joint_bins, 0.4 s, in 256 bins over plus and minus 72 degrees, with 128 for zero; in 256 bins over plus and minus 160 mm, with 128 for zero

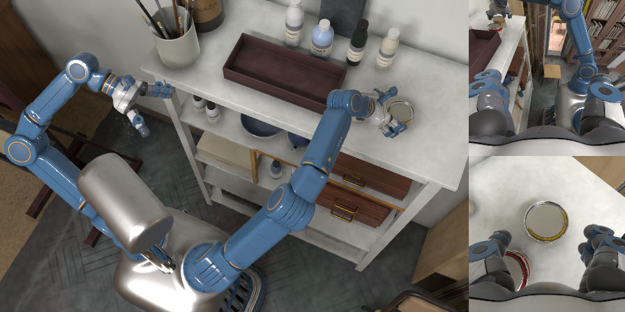R joints 19 27 22 63 -66 62 145, 619 -451 1600, 49 -52 -69, -73 -69 0, 97, tips 0 -61 116, 15 59 118, -15 59 118. L joints -98 -41 -51 98 0 74 53, 301 119 1736, -1 -92 -40, -99 -5 14, 115, tips 0 72 116, 15 -71 117, -15 -71 117. Torso joints 530. Camera -136 -422 2871, 33 23 -92, 43 -90 -7

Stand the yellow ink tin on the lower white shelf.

134 138 132 120 123 124 127 205 128 129 128 128 127 127 128 128 128 128 128 128 128 128 128 128 255 128 128 128 128 128 128 128 128 128 128
